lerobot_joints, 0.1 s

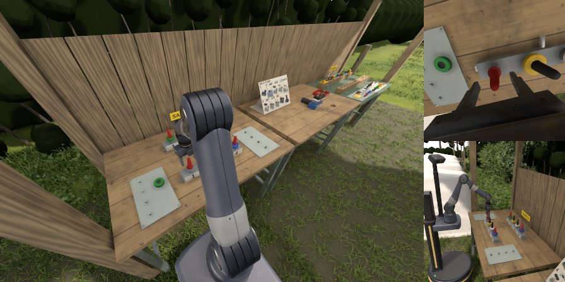R joints 8 34 89 0 57 -13, 498 -61 989, -1 0 -100, 8 -100 0, 68. Torso joints 546. Base. Camera 11 108 1579, 62 -41 -67, -55 -84 0
{"j1.pos": 7.9, "j2.pos": 33.6, "j3.pos": 89.3, "j4.pos": -0.2, "j5.pos": 57.3, "j6.pos": -12.6, "grip.pos": 62, "t1.pos": 546.0, "forward.pos": 0.0, "left.pos": 0.0, "turn_left.pos": 0.0}

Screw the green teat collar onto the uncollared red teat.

{"j1.pos": 7.7, "j2.pos": 31.5, "j3.pos": 87.7, "j4.pos": -0.2, "j5.pos": 61.0, "j6.pos": -13.4, "grip.pos": 62, "t1.pos": 546.0, "forward.pos": 0.0, "left.pos": -0.1, "turn_left.pos": 0.0}
